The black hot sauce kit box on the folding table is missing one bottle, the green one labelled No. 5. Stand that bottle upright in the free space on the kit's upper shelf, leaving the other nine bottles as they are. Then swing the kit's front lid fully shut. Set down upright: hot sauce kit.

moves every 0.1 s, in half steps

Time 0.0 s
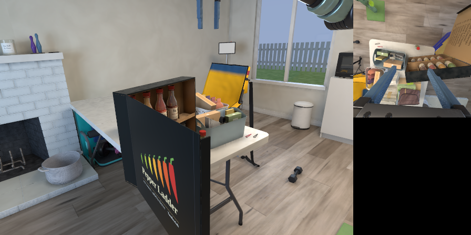C519 R533486477500600500424500435080e565456418

R500500500500500500480
R497506500501504501500
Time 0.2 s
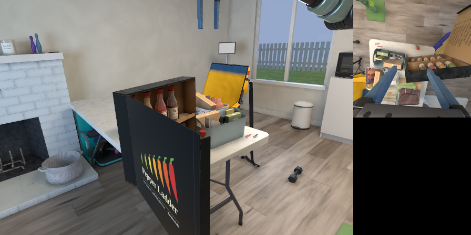C519 R533486477500600500424500435070e565456418

R490514498503512506500e506492483
R480524497505522511500e508494473
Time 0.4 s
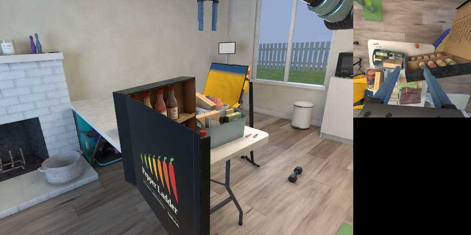C519 R531488477497600501420498440060e565455416

R473534495507532516500
R469544493508540520500
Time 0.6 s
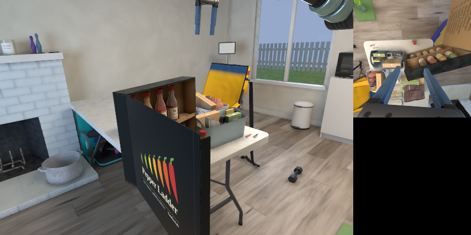C519 R528492477491599505413494451060e566457413

R465552492509548521500
R465556489508552523500
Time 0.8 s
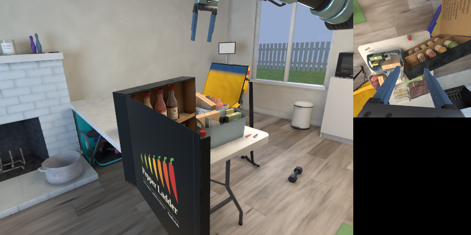C519 R525497476485598509407490464060e566462408

R468556486506552527500e511550445
R472556485505552528500e517546445
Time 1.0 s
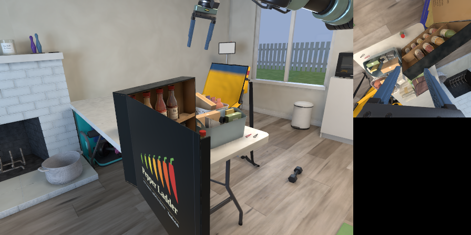C519 R521503474478596515403481482060e567468401

R475556485502552528500
R478558485501552530500
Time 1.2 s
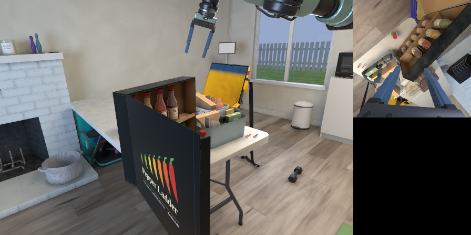C519 R518511472470592523406467506060e569474396

R481558485499550531500
R483558485499548534500
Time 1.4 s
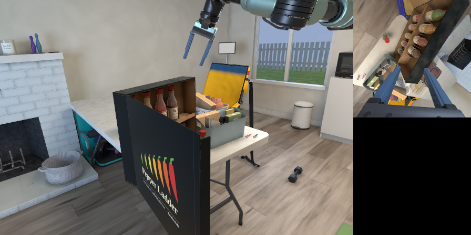C519 R516518471463588529413456524060e572481390

R485560484496546537500e543558449
R488562481493544539500e548554452
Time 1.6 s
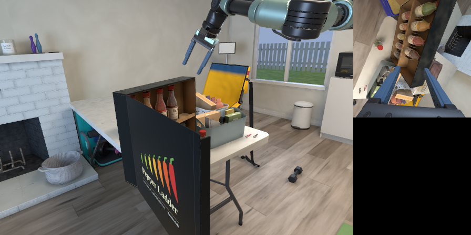C519 R515523469458585533423448536060e577488385

R491562481492542541500
R493560484490540542500
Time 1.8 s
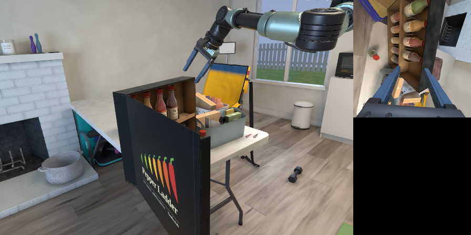C519 R513532467449577539443436552060e583494380

R496560484489536544500
R500562483489534546500
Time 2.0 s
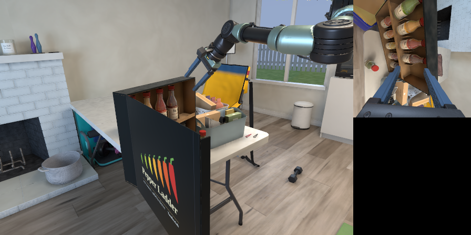C519 R513538465442569544463430561060e589501376

R506562483487532548500
R513562482484530548500
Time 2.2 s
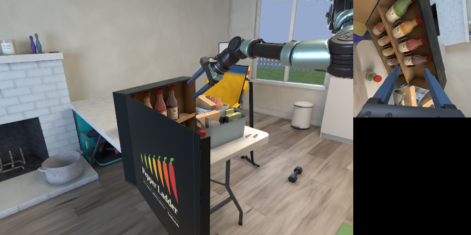C519 R514545463436560548484429568060e597508373

R520562481483528549500
R527564482480526549500
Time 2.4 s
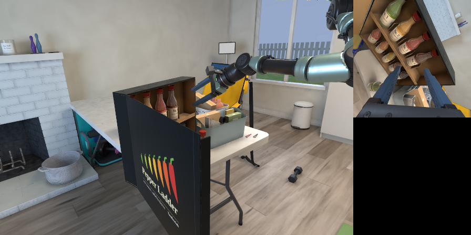C519 R517552461430551551505433574060e606513371

R534566484477526549500
R540568484476526547500
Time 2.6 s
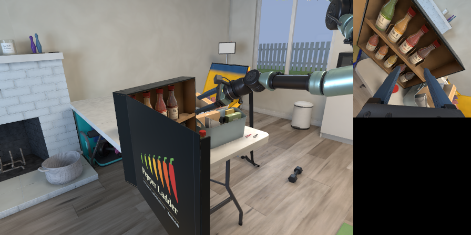C519 R521560459427542554524442578060e616519371

R546568487473524544500
R548570490470522544500
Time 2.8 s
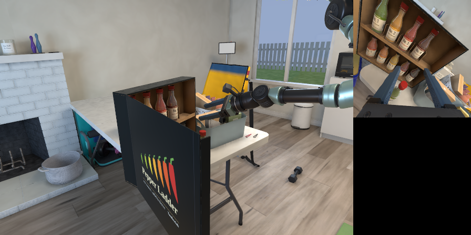C519 R526567458425535556540456581060e625525372

R548572493468522544500
R541566497466518540500
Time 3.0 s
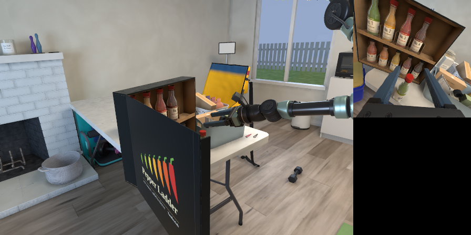C519 R531575458424530558552475581060e634531376

R533558500469514534500
R521544499475512526500
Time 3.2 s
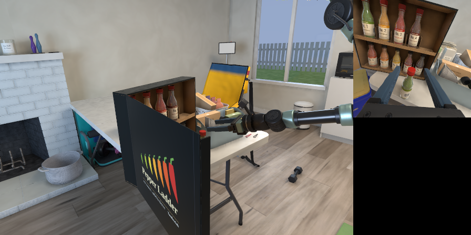C519 R535581458423526559558491581060e641536381

R513530499481508518500
R506518500488504508500
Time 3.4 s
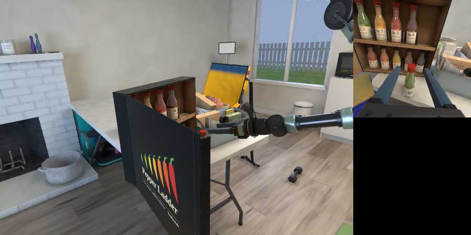C519 R536583458423526559561498579060e644538384

hold
R500502500500500500500
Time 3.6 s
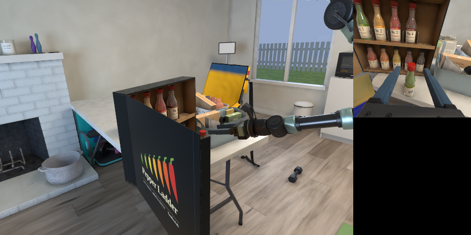C519 R536584458424526559561500579060e644538385

hold
hold
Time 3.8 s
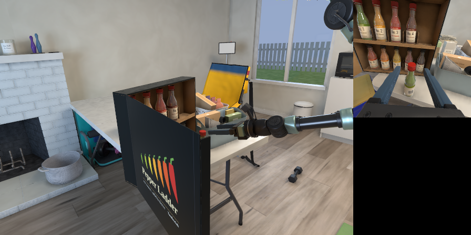C519 R536585458423526559561500579060e644539385

R497506503
R488516508
